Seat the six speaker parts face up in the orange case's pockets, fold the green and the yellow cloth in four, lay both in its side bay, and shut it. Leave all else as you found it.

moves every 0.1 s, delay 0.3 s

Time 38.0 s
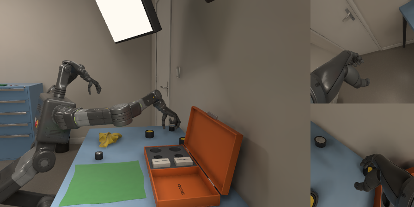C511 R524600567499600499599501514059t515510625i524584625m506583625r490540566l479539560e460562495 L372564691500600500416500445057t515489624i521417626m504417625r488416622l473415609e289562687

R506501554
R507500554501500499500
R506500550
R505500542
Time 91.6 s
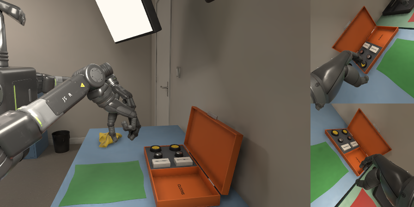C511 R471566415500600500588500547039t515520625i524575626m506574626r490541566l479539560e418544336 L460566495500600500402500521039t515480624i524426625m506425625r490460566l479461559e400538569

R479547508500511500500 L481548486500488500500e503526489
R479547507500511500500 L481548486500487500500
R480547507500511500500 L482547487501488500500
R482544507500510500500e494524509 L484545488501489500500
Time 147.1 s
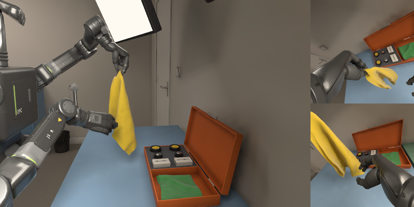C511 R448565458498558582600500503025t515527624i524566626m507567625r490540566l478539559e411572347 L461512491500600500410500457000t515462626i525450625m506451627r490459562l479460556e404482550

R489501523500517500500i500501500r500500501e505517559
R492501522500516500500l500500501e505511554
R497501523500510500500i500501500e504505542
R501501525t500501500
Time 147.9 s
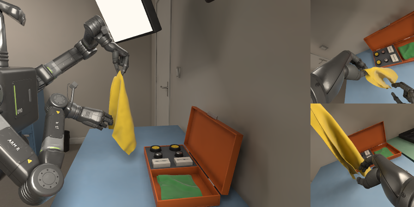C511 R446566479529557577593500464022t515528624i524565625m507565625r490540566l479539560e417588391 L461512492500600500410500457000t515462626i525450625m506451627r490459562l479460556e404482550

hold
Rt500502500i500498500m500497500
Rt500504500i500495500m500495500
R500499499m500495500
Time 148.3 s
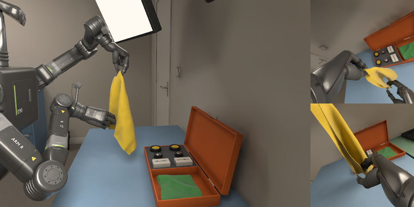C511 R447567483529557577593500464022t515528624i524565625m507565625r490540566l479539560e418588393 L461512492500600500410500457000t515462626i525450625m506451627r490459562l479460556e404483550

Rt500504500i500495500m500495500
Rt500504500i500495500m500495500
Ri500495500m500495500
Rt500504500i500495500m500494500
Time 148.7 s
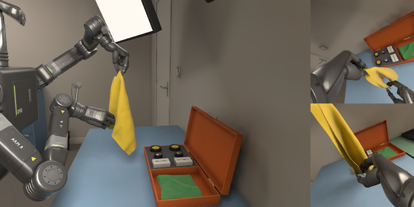C511 R447567483529557577593500464014t515532624i524561625m507560625r490540566l479539560e418588393 L461512492500600500410500457000t515462626i525450625m506451627r490459562l479460556e404483550

Rt500504500i500495500m500494500
Rt500504500i500495500m500494500
Rt500504500i500494499m500494499
Rt500504500i500494499
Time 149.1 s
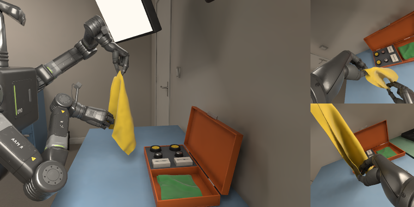C511 R447567483529557577593500464003t515536624i524555626m507554626r490540566l479539560e418588393 L461512492500600500410500457000t515462626i525450625m506451627r490459562l479460556e404483550

Rt500505500m499496499
Rt500507500
Rt500506498m499496498r500500499l500500499
Rt500507498i498497499r500500498l500500498
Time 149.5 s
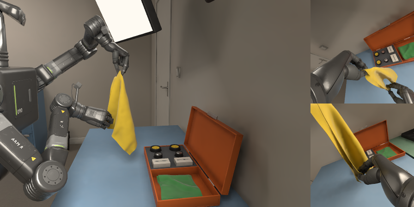C511 R447567482529557577593500464000t515538625i525550626m507549626r490540566l479539560e418588393 L461512492500600500410500457000t515462626i525450625m506451627r490459562l479460556e404483550

Ri498496499r500500497
hold
Rl501501499
Rt501507498r500501499
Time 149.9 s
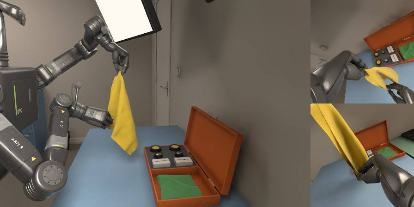C511 R447567482529557577593500464000t515538626i524550626m506549626r490540565l478539558e418588393 L461512492500600500410500457000t515462626i525450625m506451627r490459562l479460556e404483550

hold
hold
hold
hold
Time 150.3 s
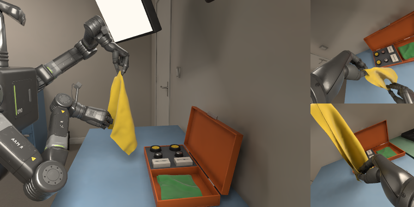C511 R447567482529557577593500464000t515538626i524550626m507549626r490541563l479540557e418588393 L461512492500600500410500457000t515462626i525450625m506451627r490459562l479460556e404483550

hold
hold
hold
hold
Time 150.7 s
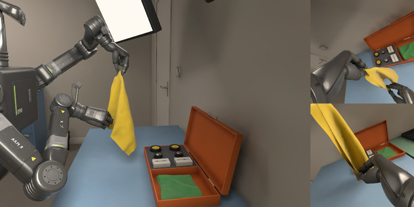C511 R447567482529557577593500464000t515538626i524550626m507549626r490541563l479540557e418588393 L461512492500600500410500457000t515462626i525450625m506451627r490459562l479460556e404483550

hold
hold
hold
hold
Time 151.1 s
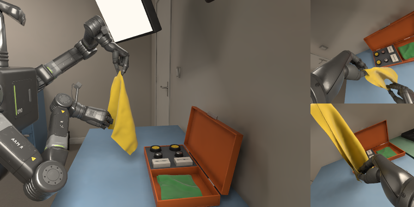C511 R447567482529557577593500464000t515538626i524550626m507549626r490541563l479540557e418588393 L461512492500600500410500457000t515462626i525450625m506451627r490459562l479460556e404483550

hold
hold
hold
hold
hold
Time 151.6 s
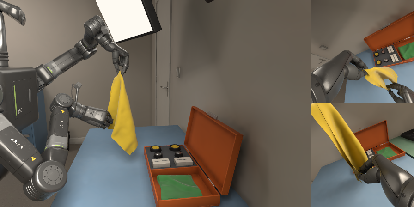C511 R447567482529557577593500464000t515538626i524550626m507549626r490541563l479540557e418588393 L461512492500600500410500457000t515462626i525450625m506451627r490459562l479460556e404483550

hold
R507494489495498501500 L502502501500499500500
R516489478489496502500e518482487 L506506502
R523486469485495502500e524475481 L510511503500498501500
R525485466483495502500e524472480 L512514503500497500500
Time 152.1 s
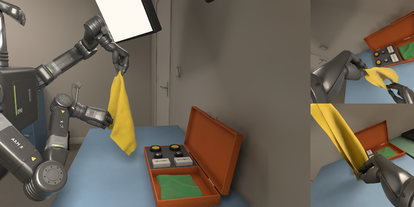C511 R447567482529558576594500465000t515538626i524550626m507549626r490541563l479540557e419587392 L461512492500600500410500457000t515462626i525450625m506451627r490459562l479460556e404483550

R526484465482494503500e522471481 L513516503500497500500
R526482466482494503500e521469481 L512517502500497500500
R526481468482494503500e520466482 L512517501500497499500
R526480470482494502500e521456477 L511518499500497499500
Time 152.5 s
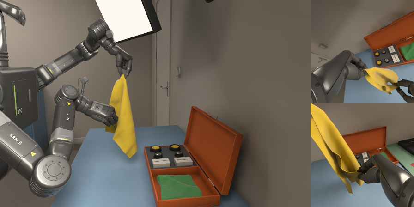C511 R455563470522572566596497471000t515538626i524550626m507549626r490541563l479540557e426579386 L465517493499600500411499454000t515462626i525450625m506451627r490459562l479460556e405485550

R526479472482495502500e521446474 L511519498501497500500
R526478474482495503500e518443475 L510519497
R526477475482494503500e513444480 L510518497500498499500
R525476477482494503500e509446484 L509517496500498499500
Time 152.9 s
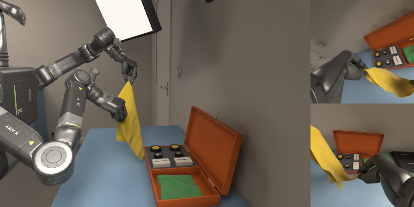C511 R465556456513588546598496480000t514538626i524550626m507549626r490541563l479540557e434564377 L471525494500600499413500450000t515462626i525450625m506451627r490459562l479460556e408488549

R525475478482494502500e506447489 L507515496500498500500
R525475479483495502500e503450492 L505513497500498500500
R521479482486496502500e500459495 L504510498
R515484487490497501500 L502507498
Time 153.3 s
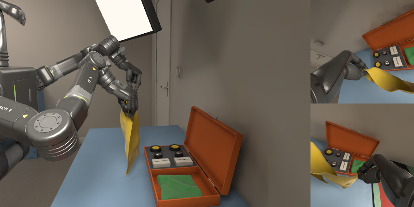C511 R477546442504598519600498491000t514538626i524550626m507549626r490541563l479540557e440534366 L476534492500600500415500447000t515462626i525450625m506451627r490459562l479460556e413492546

R507491493495498500500
R501497498498499500500 L499500499
hold
R499499501 L499499500500499500500
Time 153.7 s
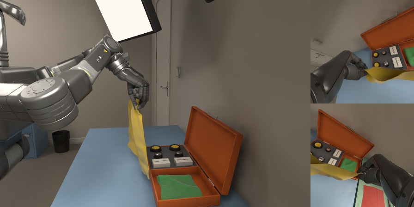C511 R485539435500600502600500496000t514538626i524550626m507549626r490541563l479540557e440523365 L478538491500600500416500446000t515462626i525450625m506451627r490459562l479460556e414493545

hold
hold
hold
hold
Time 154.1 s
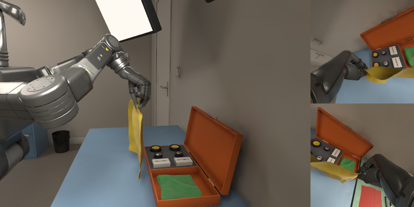C511 R486538434500600500600500497000t514538626i524550626m507549626r490541563l479540557e441522366 L478538491500600500416500446000t515462626i525450625m506451627r490459562l479460556e414494544

hold
hold
hold
hold
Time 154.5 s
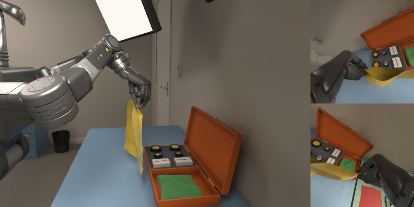C511 R486538434500600500600500497000t514538626i524550626m507549626r490541563l479540557e441522366 L478538491500600500416500445000t515462626i525450625m506451627r490459562l479460556e414494544

hold
hold
hold
hold
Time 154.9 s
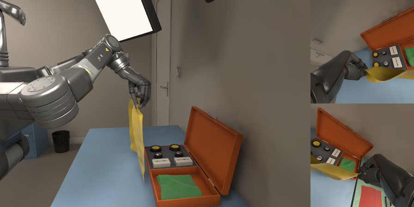C511 R486538434500600500600500497000t514538626i524550626m507549626r490541563l479540557e441522366 L478538491500600500416500445000t515462626i525450625m506451627r490459562l479460556e414494544

hold
hold
hold
hold
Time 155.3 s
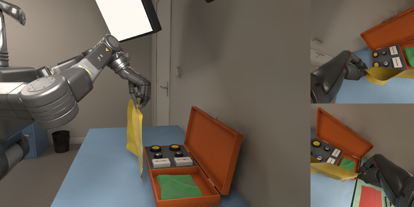C511 R486538434500600500600500497000t514538626i524550626m507549626r490541563l479540557e441522366 L478538491500600500416500445000t515462626i525450625m506451627r490459562l479460556e414494544

hold
hold
hold
hold
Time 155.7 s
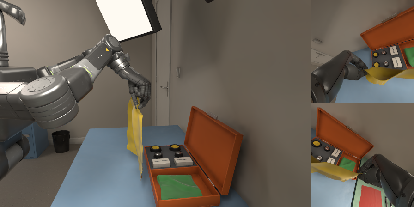C511 R486538434500600500600500497000t514538626i524550626m507549626r490541563l479540557e441522366 L478538491500600500416500445000t515462626i525450625m506451627r490459562l479460556e414494544

hold
hold
hold
hold
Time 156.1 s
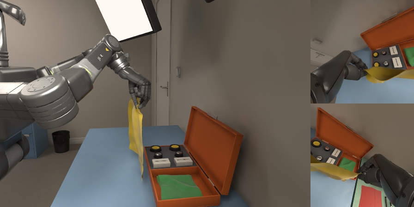C511 R486538434500600500600500497000t514538626i524550626m507549626r490541563l479540557e441522366 L478538491500600500416500445000t515462626i525450625m506451627r490459562l479460556e414494544

hold
hold
L499499500500507500500
L499499501500514500500
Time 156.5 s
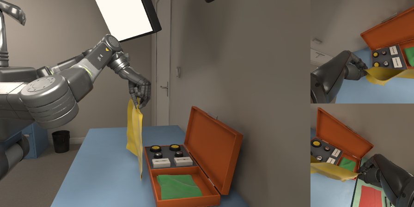C511 R486538434500600500600500497000t514538626i524550626m507549626r490541563l479540557e441522366 L478538491500600500416500445000t515462626i525450625m506451627r490459562l479460556e414494544

L498499502500518500500
L498498501500519500500
L499499501499519500500
L499499501499518499500
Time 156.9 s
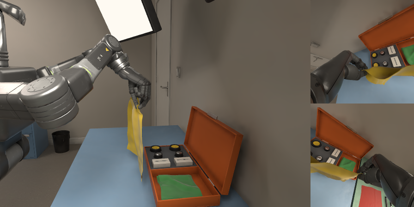C511 R486538434500600500600500497000t514538626i524550626m507549626r490541563l479540557e441522366 L478538491499600500411500454000t515462626i525450625m506451627r490459562l479460556e413494547

L499499501500518499500
L499499500500519500500e492504511
L499499500499519500500
L499498501499519500500
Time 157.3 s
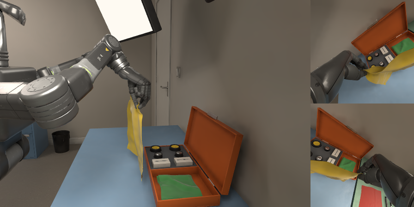C511 R486538434500600500600500497000t514538626i524550626m507549626r490541563l479540557e441522366 L478538491500600500401500483000t515463626i525450625m506451627r490459562l479460556e410499554

L498499501500519500500
L499499501500518500500
L499499500500517500500
L499498500499514500500
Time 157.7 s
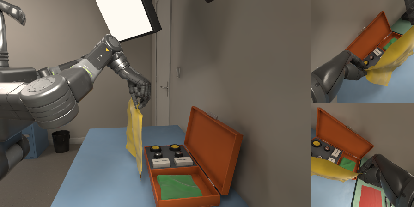C511 R486538434500600500600500497000t514538626i524550626m507549626r490541563l479540557e441523366 L478538491500600500400500508000t515463626i525450625m506451627r490459562l479460556e408500558

L499499500499509500500
L499499500
hold
hold
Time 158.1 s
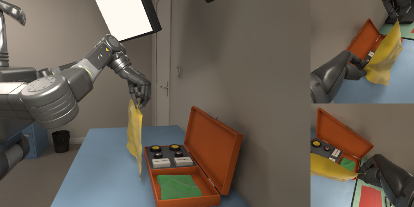C511 R486538434500600500600500497000t514538626i524550626m507549626r490541563l479540557e441523366 L478538492500600500406500533000t514463626i525450625m506451627r490459562l479460556e406505561

hold
hold
hold
hold
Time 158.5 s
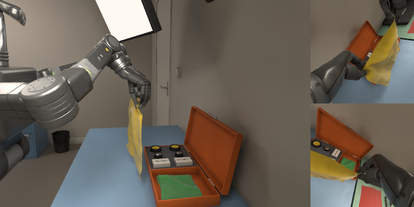C511 R486538434500600500600500497000t514538626i524550626m507549626r490541563l479540557e441523366 L478538492500600499406500535000t514463626i525450625m506451627r490459562l479460556e406505561

hold
hold
hold
hold
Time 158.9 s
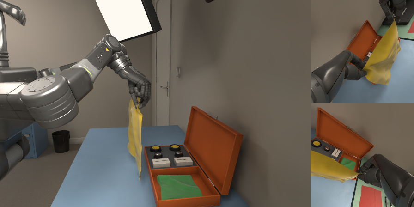C511 R486538434500600500600500497000t514538626i524550626m507549626r490541563l479540557e441523366 L478538492500600499406500535000t514463626i525450625m506451627r490459562l479460556e406505561

hold
hold
R493511499e497498492 L493512498
R486524497e495502486 L486524497501500500500
R476531495500499501500e494510484 L475531496501500501500
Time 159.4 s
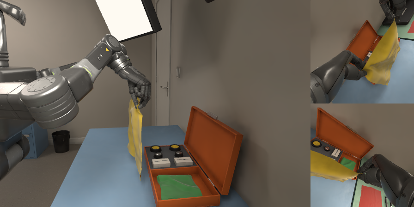C511 R486538434500600500600500497000t514538626i524550626m507549626r490541563l479540557e441523366 L478538492500600499406500535000t514463626i525450625m506451627r490459562l479460556e406505561

R468531494500498503500e494515485 L467529494500500502500
R461528492499498504500 L461528493499500503500
R458526492499497504500 L459526492499501504500
R459526493499496505500 L459527492499501506500e491508509
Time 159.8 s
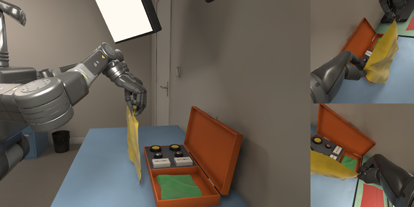C511 R479549433499600500600501498000t514538626i524550626m507549626r490541563l479540557e438526359 L471549491499600501406499535000t514463626i525450625m506451627r490459562l479460556e403509565

R462528493499496507500 L461529493499501507500e493507507
R464531493499496509500 L463531493498501508500
R464534493499495510500 L464533493498501509500
R465535493499495510500 L465535494498501509500
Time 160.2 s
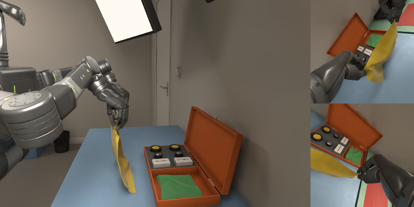C511 R463559431494600499600506502000t514538626i524550626m507549626r490541563l479540557e436530355 L455559489494600499407494535000t514463626i525450625m506451627r490459562l479460556e400512569

R467533494500495509500 L467533494498501509500
R472528495500496507500 L471528494499501508500
R478521496500497506500 L478521496499500506500
R488511498 L488512498
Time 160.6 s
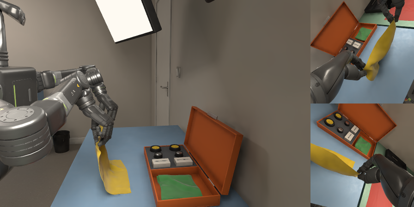C511 R446575429479598497597521509000t514538626i524550626m507549626r490541563l479540557e431540350 L438575486480598497409482537000t514463626i525450625m506451627r490459562l479460556e398520572

R496503499 L496503499500500501500
hold
hold
hold
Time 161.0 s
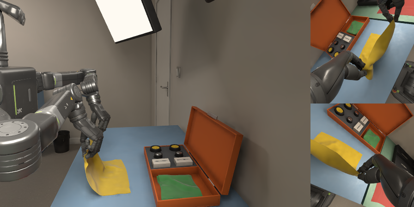C511 R438583428473596497595527513000t514538626i524550626m507549626r490541563l479540557e429543348 L430583485473596496410476537000t514463626i525450625m506451627r490459562l479460556e398523572

L499499500
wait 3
R511506504 L510506504e500500501
R524513509e504502507 L520514508e502503499
R532518512 L528519511
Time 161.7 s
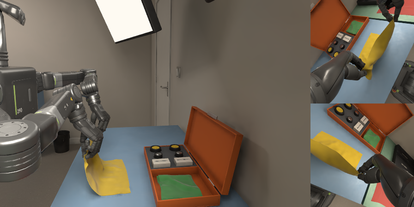C511 R438583428473596497595527513000t514538626i524550626m507549626r490541563l479540557e429543348 L430583485473596497410476538000t514463626i525450625m506451627r490459562l479460556e398523572

R536519513500499500500 L530522512
R534522512 L529524511500501499500
R533523510500499498500 L527525508500503498500
R529524507501497497500 L524525505499505497500
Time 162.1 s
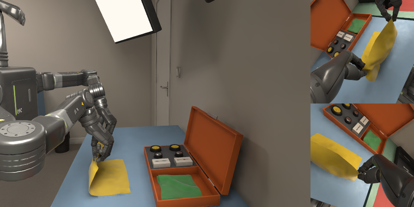C511 R451590432472596496595528513000t514538626i524550626m507549626r490541563l479540557e431545352 L441590489472596497411476538000t514463626i525450625m506451627r490459562l479460556e399525571

R526526505502496496500 L521526503498507496500
R525527504502495496500 L518527502498507495500
R523526503502495496500 L516525501499506495500e506511494
R518522501 L513521499500505497500
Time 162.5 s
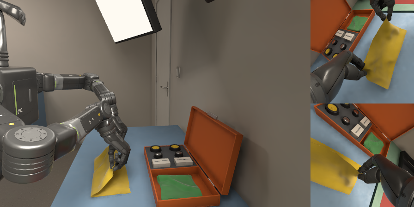C511 R463599434474597496595526516000t514538626i524550626m507549626r490541563l479540557e432548355 L451600491474597497412478543000t514463626i525450625m506451627r490459562l479460556e401530569

R513519498501498498500 L510515498
R509515496 L507513496
R507513495 L506512495
R507512494e499501499 L506511495499500499500
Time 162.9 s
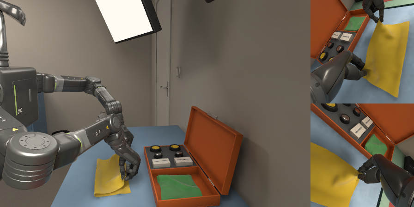C511 R472610435478597496595522521000t514538626i524550626m507549626r490541563l479540557e431553357 L458611491479598498415483550000t514463626i525450625m506451627r490459562l479460556e404535566

R506511495 L505510495m500505498
R503506497t501503498i500501500m500501499 L502506497t501496498i499499500m500500498r500500501l500500501
Rt501495499i500510501m500510500r500500502l500499501 Lt501504499i501490501m500490499r500500502l500500502
Rt500490499i500515501m500517500r500499503l500500502 L499499500t501509499i500485501m499485499l501501503
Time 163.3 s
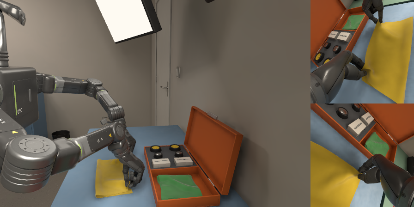C511 R476616433479598496595521522000t514538626i524550626m507549626r490541563l479540557e430555357 L461617489479598497415484551000t514463626i525450625m507450627r490459562l479460556e407539563

R499499500t500489500i500515500m500516500l500500502 Lt500511500i500488500m500485500r500500502
Ri499509499m500509499l500500502 Li499491499m500491500r500500502l500500501
Lt500503500i499496499l500500501
Lr500501501
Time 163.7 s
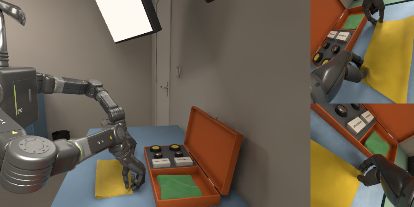C511 R476617432479598496595521522014t515532624i524561626m507561626r490540565l479540558e430555357 L461617488479598497415484551013t515468625i525439626m506439625r490459564l479461558e407539562

hold
hold
R499496500 L499497500
R501486500 L501488500
R503473500 L502477500
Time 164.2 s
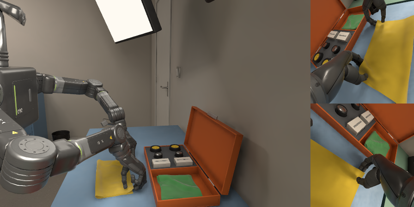C511 R477617432479598496595521522024t515527625i523567625m507567625r490540566l479540560e430555357 L461617489479598497415484551024t515473625i524434625m507433625r490460566l479461560e407539563

R503465501 L503469500
R501464501500499500500t500498500i500502500m500502501 L501467500t500503500i500498500m500498500
R498472502501494499500t500492500i500508500m500508501 L494470499501503498500t500508500i500492500m500492500e497483505
R496482502502488497500t500487500i500513500m500513500 L486474497501506496500t500513500i500487500m500487500e492485509
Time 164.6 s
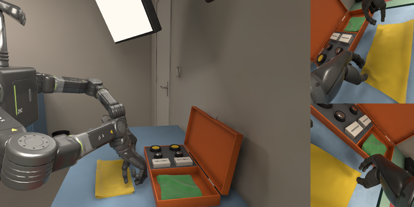C511 R477610432479598496595521522024t515527625i523567625m507567625r490540566l479540560e431553356 L462611489480598497415484551024t515473625i524434625m507433625r490460566l479461560e407537563

R495489502502484496500t500485500i500514500m500514500 L475480494500510493500t500514500i500486500m500486500e487490512
R495492501503482496500 L468485492500512491500
R494493502503482497500 L464488492500513491500
R494493501503482497500e495494490 L466488492500513492500
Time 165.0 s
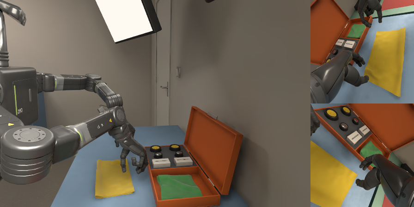C511 R477600433483598496592518534044t515518625i523576625m507577625r490540566l479540560e432548354 L459599488484599499418487556043t515482625i524424625m507423625r490460566l479461560e405531566

R493494502503482496500e495493490 L473491494500510493500
R493494501503482496500 L481493495500507495500
R493495501502482497500 L489497497500504498500
R494494501503482497500 L496498499
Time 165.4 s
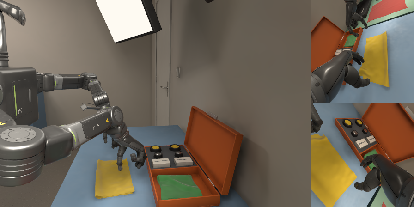C511 R475597434489599496581511558058t515510625i523583625m507583626r490540566l479540560e429547350 L445594485497600500429498570057t515489625i524417625m507417625r490460566l479461560e398529572

R494493502503482496500
R493494501503482496500
R494495501502484497500
R495496501502488498500
